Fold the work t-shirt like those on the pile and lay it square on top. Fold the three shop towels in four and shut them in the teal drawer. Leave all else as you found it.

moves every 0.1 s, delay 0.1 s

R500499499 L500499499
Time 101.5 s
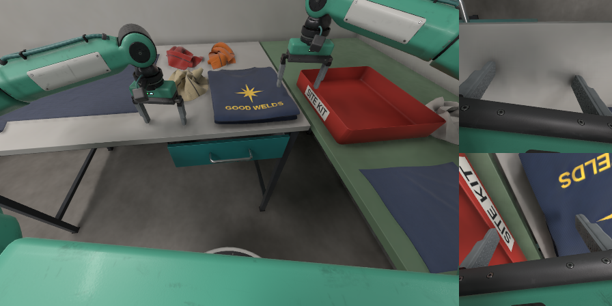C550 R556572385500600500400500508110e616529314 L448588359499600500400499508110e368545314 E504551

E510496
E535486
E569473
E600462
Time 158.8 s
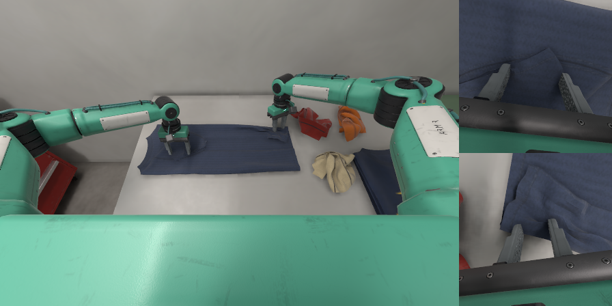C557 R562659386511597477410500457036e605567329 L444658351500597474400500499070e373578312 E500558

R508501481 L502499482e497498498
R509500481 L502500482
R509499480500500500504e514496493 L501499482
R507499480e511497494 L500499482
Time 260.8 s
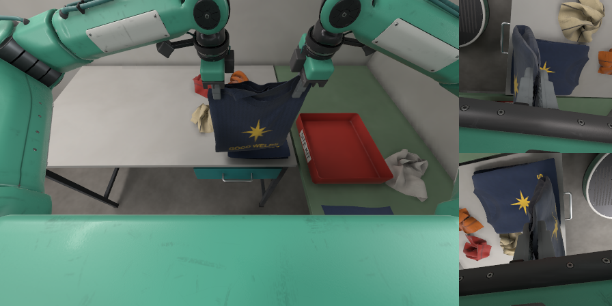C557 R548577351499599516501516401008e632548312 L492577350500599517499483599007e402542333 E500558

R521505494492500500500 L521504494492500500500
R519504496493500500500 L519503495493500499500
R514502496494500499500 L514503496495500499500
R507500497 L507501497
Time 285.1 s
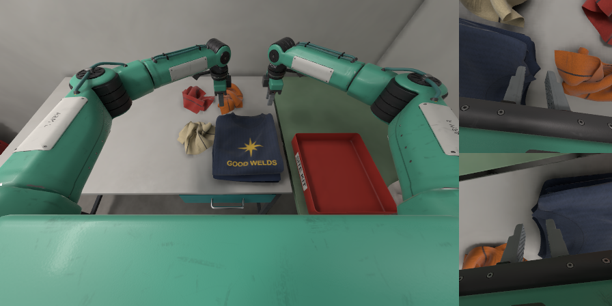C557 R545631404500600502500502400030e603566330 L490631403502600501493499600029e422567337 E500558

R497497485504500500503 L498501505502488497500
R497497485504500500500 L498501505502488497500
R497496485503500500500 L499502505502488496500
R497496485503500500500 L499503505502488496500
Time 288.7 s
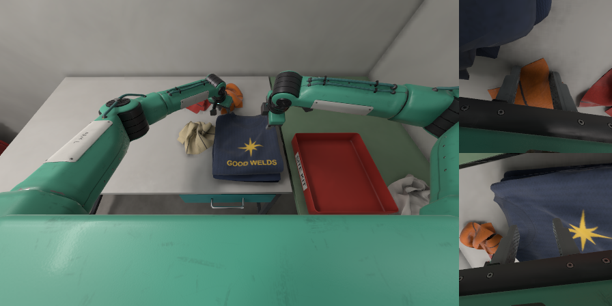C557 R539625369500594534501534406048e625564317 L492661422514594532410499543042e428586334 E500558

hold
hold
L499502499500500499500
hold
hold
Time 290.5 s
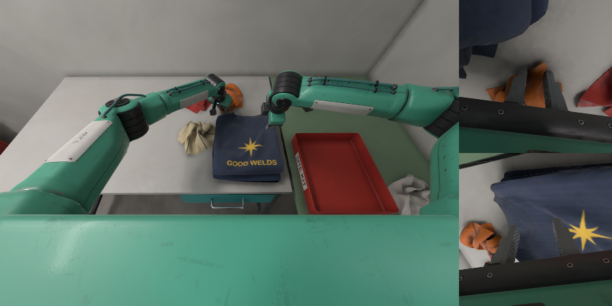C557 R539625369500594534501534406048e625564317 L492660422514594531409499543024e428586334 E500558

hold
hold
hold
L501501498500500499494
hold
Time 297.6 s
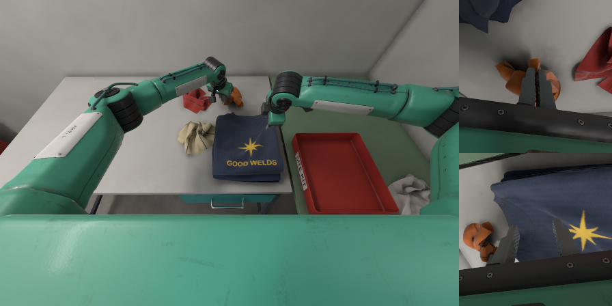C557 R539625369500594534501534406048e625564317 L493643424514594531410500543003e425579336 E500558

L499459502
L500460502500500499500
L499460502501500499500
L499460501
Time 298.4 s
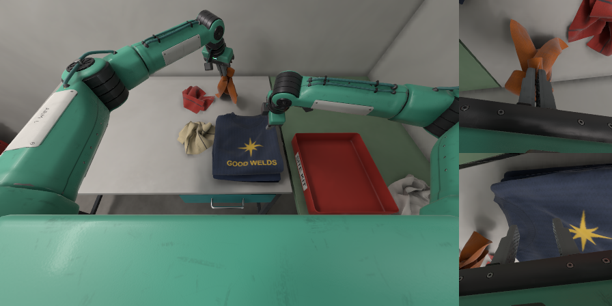C557 R539625369500594534501534406048e625564317 L493608426515594532410500543003e422562338 E500558

L498459501501500499500
L498459500
L498459499502500499500
L498460499503500499500
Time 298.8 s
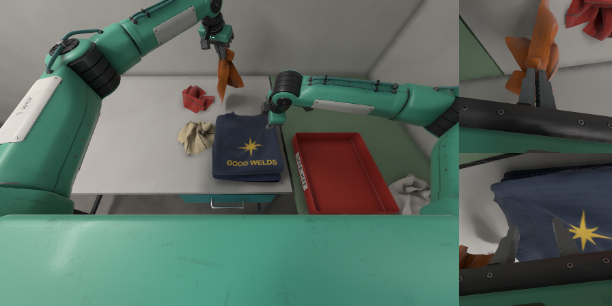C557 R539624368500594534501534406048e625564317 L492591427516593533410500543003e422553339 E500558

L497459498503500499500
L497458497503500499500e500481499
L496459496503500498500e498480499
L496459496503500498500e498481498
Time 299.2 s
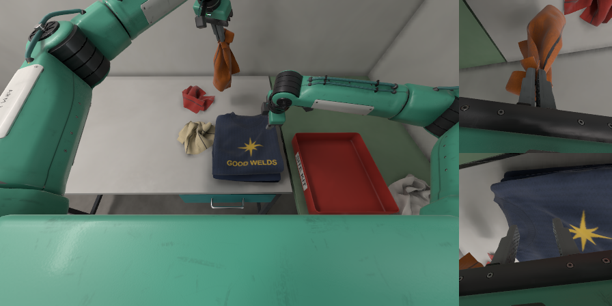C557 R539624368500594534501534406048e625564317 L491574426518591537410500543003e421545338 E500558

L495460495503500498500e498483498
L495460494503500499500
L495460494503500499500
L495461493502500499500
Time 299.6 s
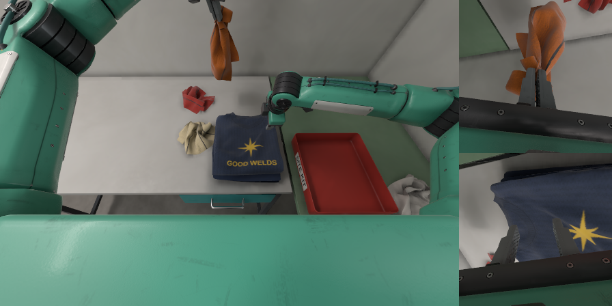C557 R539625369500594534501534406048e625564317 L490557425520589541410500543003e418537337 E500558

L494464493502500499500
L495469494502500499500
L496476495502500499500
L497483496
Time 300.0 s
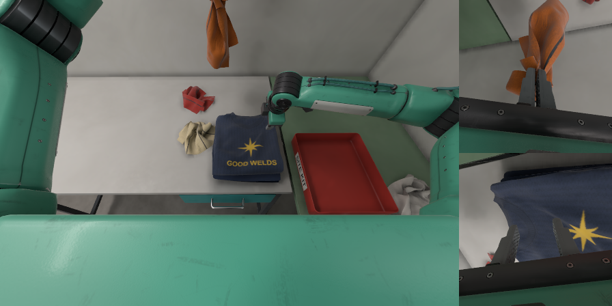C557 R539625369500594534501534406048e625564317 L488543423521587544410500543003e417531335 E500558

L499490497
hold
hold
hold
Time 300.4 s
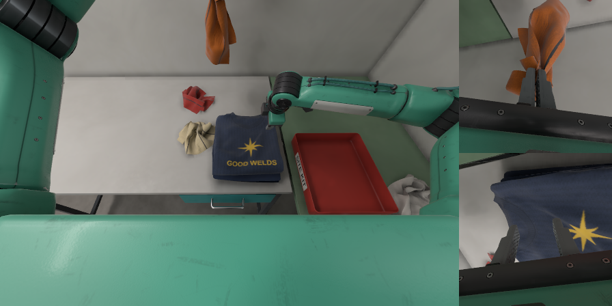C557 R539625369500594534501534406048e625564317 L487540422521587544410500543003e417529335 E500558

hold
hold
hold
hold
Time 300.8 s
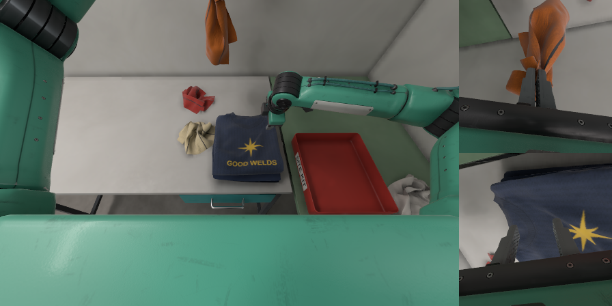C557 R539625369500594534501534406048e625564317 L487540422521587544410500543003e417529335 E500558

hold
hold
hold
hold
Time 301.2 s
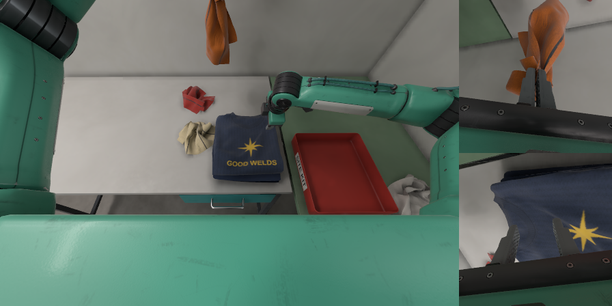C557 R539625369500594534501534406048e625564317 L487540422521587544410500543003e417529335 E500558

L499499498
hold
hold
hold
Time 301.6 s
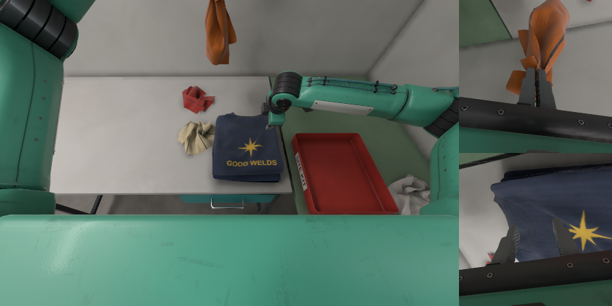C557 R539625369500594534501534406048e625564317 L487540422521587544410500543003e417529335 E500558

hold
hold
hold
hold
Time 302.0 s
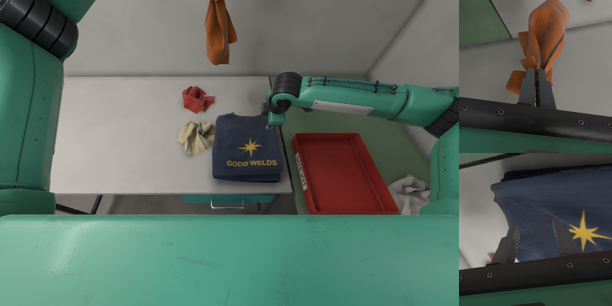C557 R539625369500594534501534406048e625564317 L487540422521587544410500543003e417529335 E500558

hold
hold
hold
hold
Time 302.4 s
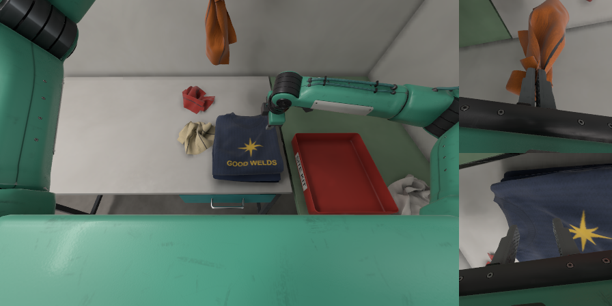C557 R539625369500594534501534406048e625564317 L487540422521587544410500543003e417529335 E500558

hold
hold
hold
hold
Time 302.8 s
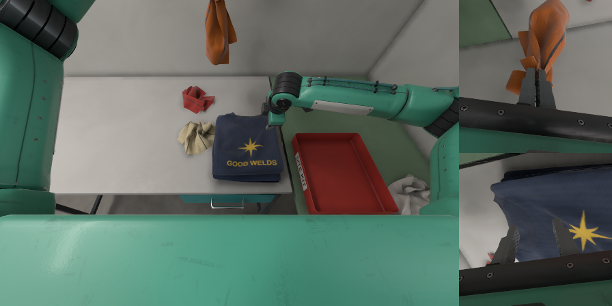C557 R539625369500594534501534406048e625564317 L487540422521587544410500543003e417529335 E500558

hold
hold
hold
B499502500
B495508500
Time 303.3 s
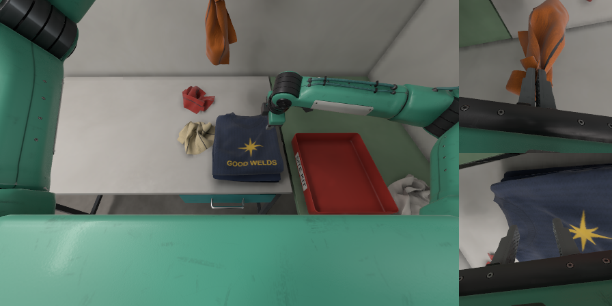C557 R539625369500594534501534406048e625564317 L487540422521587544410500543003e417529335 E500558

B489516500
B482526500
B476534500
L495498496501501499500 B471542500
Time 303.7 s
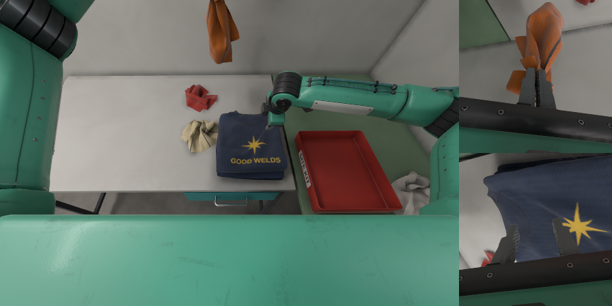C557 R538625368499594534500534406048e624564316 L487540421521587544410500543003e415529334 E500558

Le504499501 B467547501
B465551500
B463554500
B462555500
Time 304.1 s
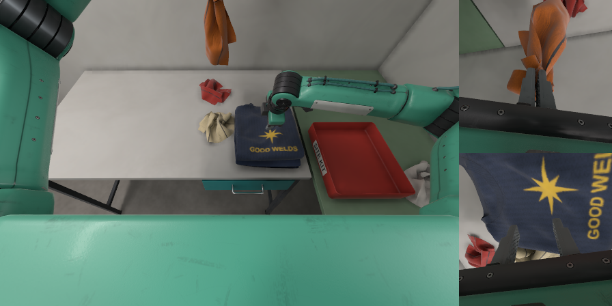C557 R539624368500594534501534406048e625564317 L487540422522587544410500544003e416528334 E500558

B462555501
B465552501
B467548500
B471543500
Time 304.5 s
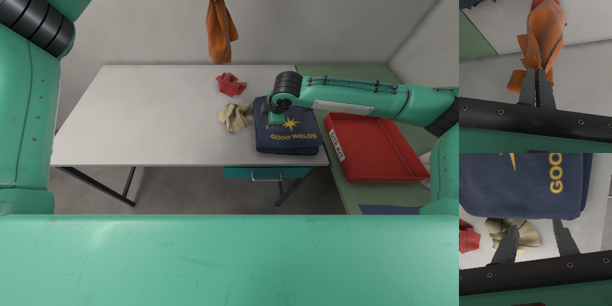C557 R539624369500594534501534406048e626564317 L487539422522587545410500544003e417528335 E500558

B475536501
B481528501
B487519500
B493510500
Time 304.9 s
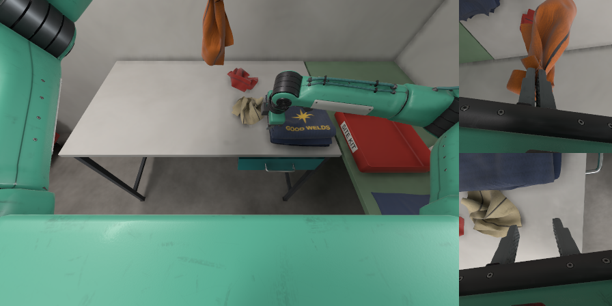C557 R539624369500594534501534406048e626564318 L487540422522587545410501544003e418529335 E500558

hold
hold
hold
hold
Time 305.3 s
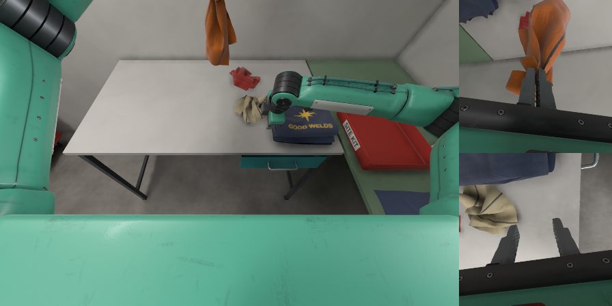C557 R539625369500594534500534406048e625564317 L487540422522587544410500544003e417529335 E500558

L497497497
hold
hold
hold
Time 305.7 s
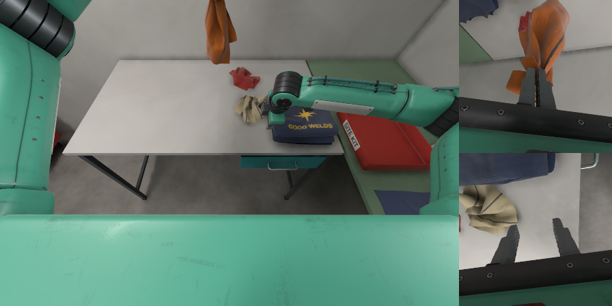C557 R539624369500594534501534406048e625564317 L487540422522587545410500544003e416528335 E500558

hold
hold
hold
hold
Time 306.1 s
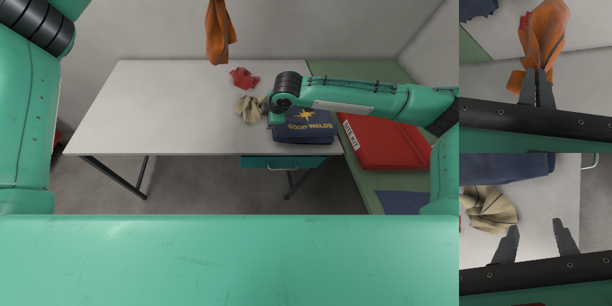C557 R539625369500594534501534406048e625564317 L487540422522587544410500544003e416528334 E500558

hold
hold
hold
E500495
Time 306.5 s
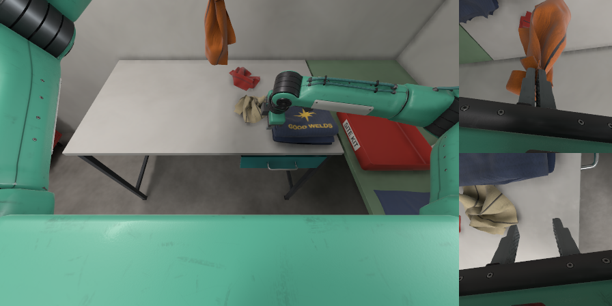C557 R539625369500594534501534406048e625564317 L487540422522587544410500544003e416528335 E500558

E500478
E500457
E500446
E500456
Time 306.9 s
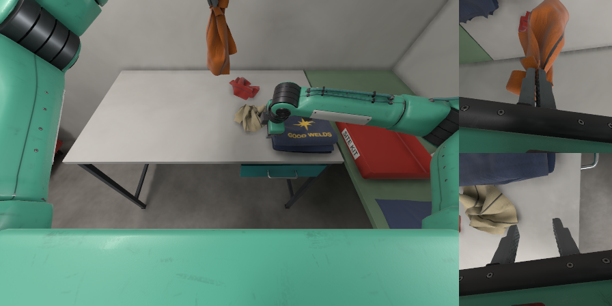C553 R539626367500594534501534406048e625565316 L487541421522587545410500544003e416529333 E500554

hold
hold
hold
hold
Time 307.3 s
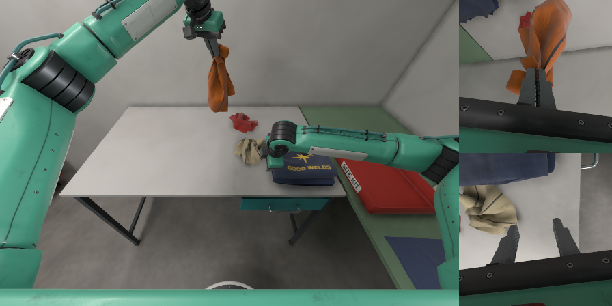C544 R539628365500594534501534406048e625567314 L487543418522587545410500544003e416532331 E500545

hold
hold
hold
hold
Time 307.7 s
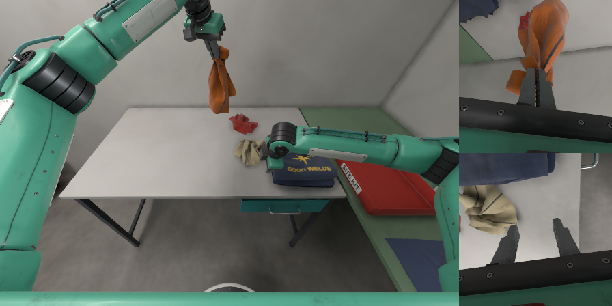C544 R539628365500594534501534406048e625567314 L487543418522587545410500544003e416532331 E500545

hold
hold
hold
hold
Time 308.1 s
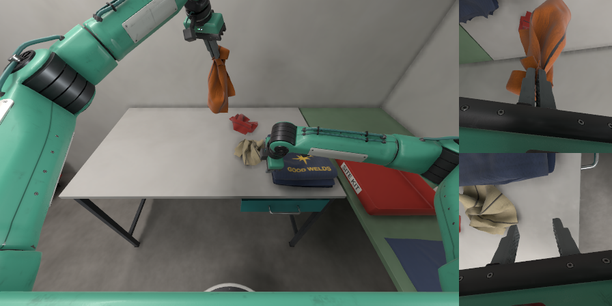C544 R539628365500594534501534406048e625567314 L487543418522587545410500544003e416532331 E500545

hold
hold
hold
hold
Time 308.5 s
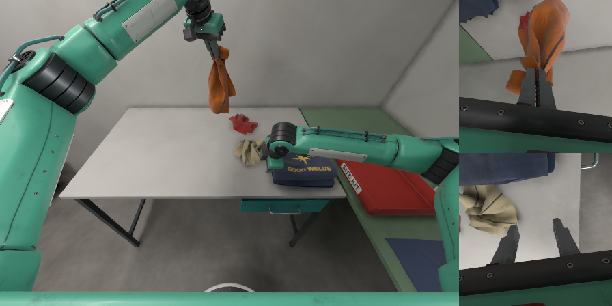C544 R539628365500594534501534406048e625567314 L487543418522587545410500544003e416532331 E500545

hold
hold
hold
hold
